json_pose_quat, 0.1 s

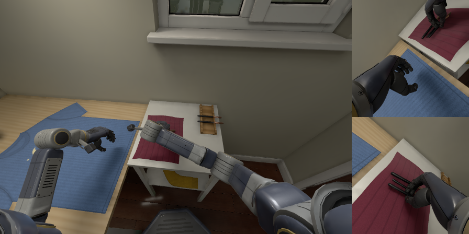R 513 57 826, 0 0 -100, 98 -22 1, 7, tips 15 34 125, 24 56 126, 6 57 126, -10 43 56, -22 41 51. L 455 305 861, 0 0 -100, -90 44 0, 39, tips 15 -20 124, 21 -74 125, 4 -74 125, -12 -75 122, -28 -76 109. Base. Camera 112 -3 1422, 67 -4 -75, -6 -100 0
{"right": {"position": [0.513, 0.057, 0.826], "rotation": [0.003, 0.780, 0.626, 0.001], "gripper": 0.007, "thumb": [0.015, 0.034, 0.125], "index": [0.024, 0.056, 0.126], "middle": [0.006, 0.057, 0.126], "ring": [-0.010, 0.043, 0.056], "little": [-0.022, 0.041, 0.051]}, "left": {"position": [0.455, 0.305, 0.861], "rotation": [0.001, 0.528, -0.850, 0.000], "gripper": 0.039, "thumb": [0.015, -0.020, 0.124], "index": [0.021, -0.074, 0.125], "middle": [0.004, -0.074, 0.125], "ring": [-0.012, -0.075, 0.122], "little": [-0.028, -0.076, 0.109]}, "base": [0.000, 0.000, 0.000]}

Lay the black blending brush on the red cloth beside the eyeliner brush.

{"right": {"position": [0.515, 0.053, 0.852], "gripper": 0.013, "thumb": [0.015, 0.031, 0.125], "index": [0.024, 0.060, 0.126], "middle": [0.006, 0.061, 0.126], "ring": [-0.011, 0.042, 0.057], "little": [-0.021, 0.041, 0.052]}, "left": {"position": [0.454, 0.305, 0.862], "thumb": [0.015, -0.019, 0.125], "index": [0.021, -0.074, 0.126], "little": [-0.027, -0.077, 0.110]}}
